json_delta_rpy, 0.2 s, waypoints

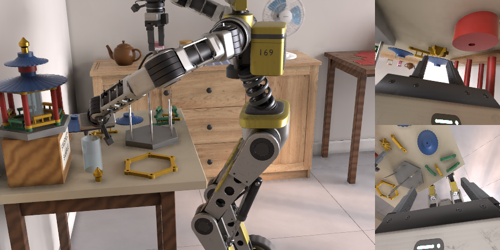R 341 -9 1093, 0 0 -100, 0 -100 0, 110. L 489 267 846, 46 -65 -60, 82 57 0, 46. Base. Camera -168 1593 1358, 23 -92 -33, -97 -23 -2

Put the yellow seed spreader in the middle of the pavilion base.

{"left": {"position": {"x": 1.1, "y": -0.2, "z": -10.6}, "rotation": {"roll": -0.1, "pitch": -0.5, "yaw": -1.3}}, "base": {"forward": -0.2, "left": 0.0, "turn_left": 0.0}}
